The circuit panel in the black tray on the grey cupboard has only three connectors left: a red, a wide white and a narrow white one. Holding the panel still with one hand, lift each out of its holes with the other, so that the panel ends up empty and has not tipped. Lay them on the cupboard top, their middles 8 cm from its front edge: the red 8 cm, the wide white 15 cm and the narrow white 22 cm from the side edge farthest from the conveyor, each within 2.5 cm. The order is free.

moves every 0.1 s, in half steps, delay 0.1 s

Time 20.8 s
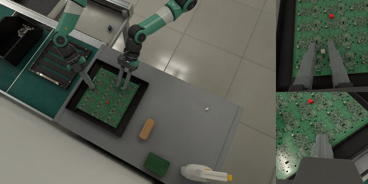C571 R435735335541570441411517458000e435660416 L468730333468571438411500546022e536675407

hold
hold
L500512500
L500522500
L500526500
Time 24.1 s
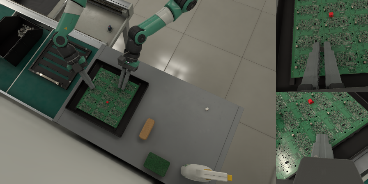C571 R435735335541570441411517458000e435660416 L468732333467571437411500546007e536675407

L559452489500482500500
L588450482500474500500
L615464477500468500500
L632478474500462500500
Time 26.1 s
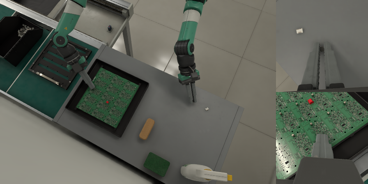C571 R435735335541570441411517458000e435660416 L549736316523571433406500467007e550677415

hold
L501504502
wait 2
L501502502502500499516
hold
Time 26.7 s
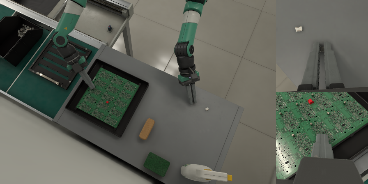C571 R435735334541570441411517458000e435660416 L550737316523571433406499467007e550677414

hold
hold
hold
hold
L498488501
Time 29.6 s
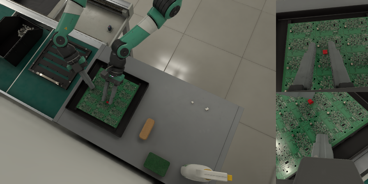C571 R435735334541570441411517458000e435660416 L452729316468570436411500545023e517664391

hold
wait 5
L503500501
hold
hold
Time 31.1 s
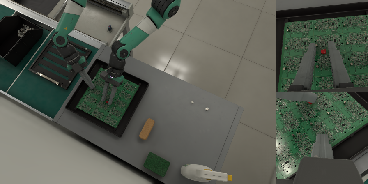C571 R435735335541570441411517458000e435660416 L452731316468570436411500546023e516663390

L499518503
hold
hold
hold
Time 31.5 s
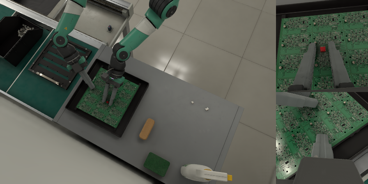C571 R435735334541570441411517458000e435660416 L452735316468570436411500546023e514661388

hold
L503502501500500500484
hold
hold
hold
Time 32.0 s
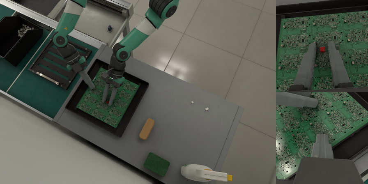C571 R435735334541570441411517458000e435660416 L452735316467570436411500546015e514661388

hold
L501502502502500499497
L501502502502500499497
hold
hold
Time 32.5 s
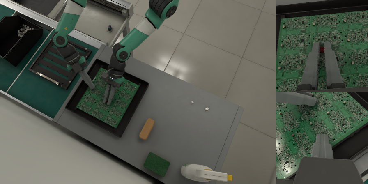C571 R435735334541570441411517458000e435660416 L452735316467570437411500546009e514661388

L501500502
L501498502
L501494502
L501490502
L501486502
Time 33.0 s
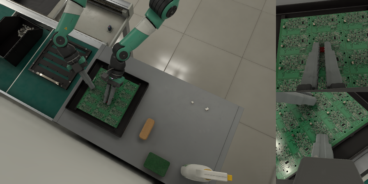C571 R435735334541570441411517458000e435660416 L452734316468570437411500546009e514661388

L501484502
hold
L500492500
hold
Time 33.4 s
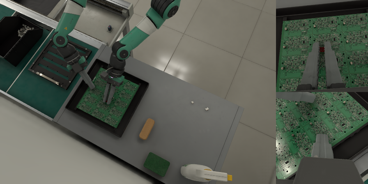C571 R435735335541570441411517458000e435660416 L452732316467570437411500546009e515663390

hold
hold
L515480498500496500500
R502502503 L533460496500492500500
R502488503 L568448492500484500500
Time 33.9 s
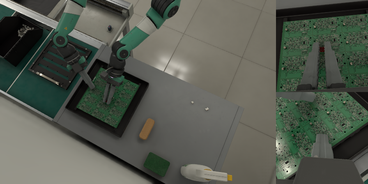C571 R435735335541570441411517458000e435660416 L452731316468570437411500545009e516663390

R500468504 L601450488500476500500
R495446508 L630464485500470500500
R491434515 L646480481500466500500
R482432528 L655492480499462498500
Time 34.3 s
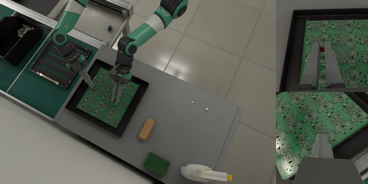C571 R435731335541570442411517458000e437663419 L466723314475570434407500536009e526670395

R476436537 L660498480499462498500
R473444540 L660500480497460499500
R474456538 L660500480497460499500
R484472527 L660500480499460498500
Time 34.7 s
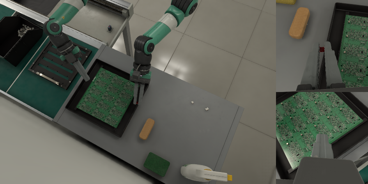C571 R432720340541570442411517458000e438667426 L490722311488570430401500516009e536674401

L660500480500460500500
L660500480500462500500
R498498501 L660500480500462500500
L658500481499462498500
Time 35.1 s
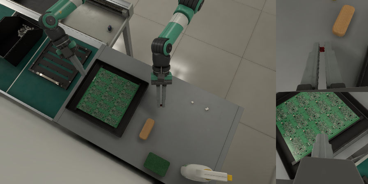C571 R430717343541570442411517458000e438668428 L516722308503570429400499495009e543676404

L660500480499460498500
L660500480499460498500
L660500480499460498500
L658500481499462498500
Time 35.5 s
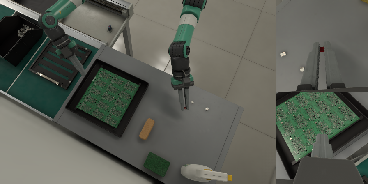C571 R429717343541570442411517458000e438668428 L541722305518570431403499475009e547676405

L655504480499462498500
L648514483501464497500
L636526483501466497500
L607548487500474500500
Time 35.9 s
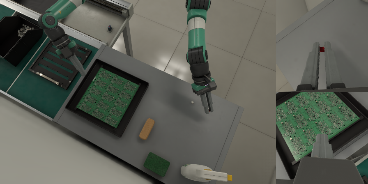C571 R429717343541570442411517458000e438668428 L565723302531570436410500456009e549676401

L577566492500480500500
L546572495
L524564497
L511544498
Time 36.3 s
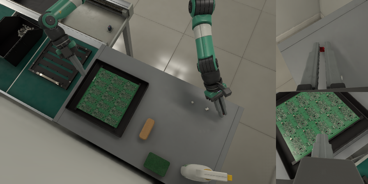C571 R429717343541570442411517458000e438668428 L580732300539570441417500445009e552674396

hold
hold
hold
hold
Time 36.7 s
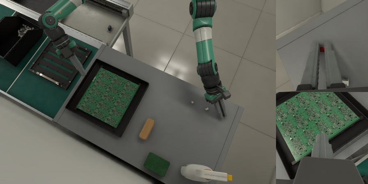C571 R429717343541570442411517458000e438668428 L581737300540570441417500444009e552673393

hold
hold
hold
L499500498
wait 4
R500500500500500500540 L500500500500498500531
hold
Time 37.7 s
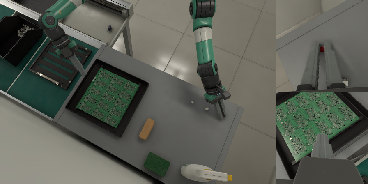C571 R429717343541570442411517458000e438668428 L581737299540570441417500444009e552673393

hold
hold
hold
hold
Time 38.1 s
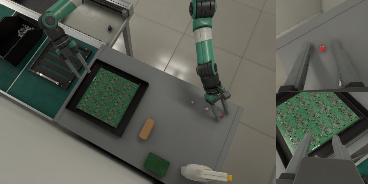C571 R429717343541570442411517458040e438668428 L581737299540570441418500443040e552673393

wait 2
L500488500
L500468500
L495444508
L487426517
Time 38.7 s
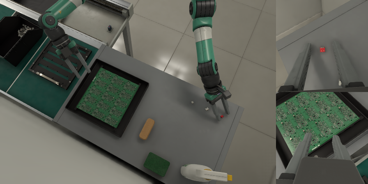C571 R429717343541570442411517458040e438668428 L581734299540570441418500443040e552673394

L478416533
L469412545
L467418549
L469432545
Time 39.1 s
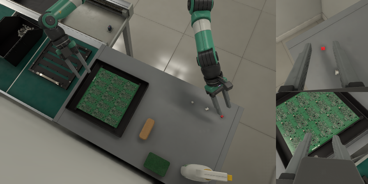C571 R429717343541570442411517458040e438668428 L578721305540570441418500443040e551675400

L478452533
L488474519
hold
L499496503
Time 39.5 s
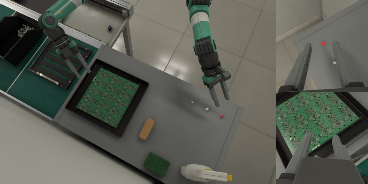C571 R429717343541570442411517458040e438668428 L574714310540570441418500443040e550676406

hold
hold
hold
hold
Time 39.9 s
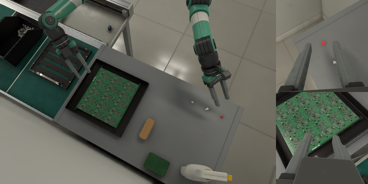C571 R429717343541570442411517458040e438668428 L574713310540570441418500443040e550676406

hold
hold
hold
hold
